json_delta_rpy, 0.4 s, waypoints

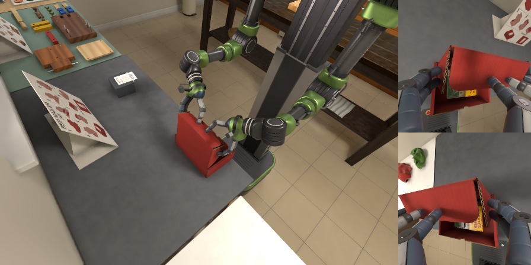R 551 -71 208, 47 39 -79, 7 -91 -41, 85, tips 0 -51 146, 12 50 147, -12 52 147. L 552 83 208, 47 -39 -79, -7 -91 41, 85, tips 0 51 145, 12 -50 147, -12 -52 146. Base. Camera 926 355 864, -43 -42 -80, -77 63 8

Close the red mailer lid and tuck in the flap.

{"right": {"position": {"x": -8.4, "y": 8.6, "z": -1.3}, "rotation": {"roll": 2.6, "pitch": -1.9, "yaw": 1.2}, "grip": 0.65, "thumb": {"thumb_x": 0.0, "thumb_y": -0.2, "thumb_z": 0.0}, "index": {"index_x": 0.0, "index_y": 0.3, "index_z": 0.1}, "middle": {"middle_x": 0.0, "middle_y": -7.5, "middle_z": 0.1}}, "left": {"position": {"x": -8.5, "y": -8.4, "z": -1.8}, "rotation": {"roll": -2.7, "pitch": -1.7, "yaw": -1.1}, "grip": 0.65, "thumb": {"thumb_x": 0.0, "thumb_y": -0.5, "thumb_z": 0.2}, "index": {"index_x": 0.0, "index_y": -0.3, "index_z": 0.0}, "middle": {"middle_x": 0.0, "middle_y": 6.9, "middle_z": 0.5}}, "base": {"forward": 0.1, "left": 0.0, "turn_left": 0.0}}
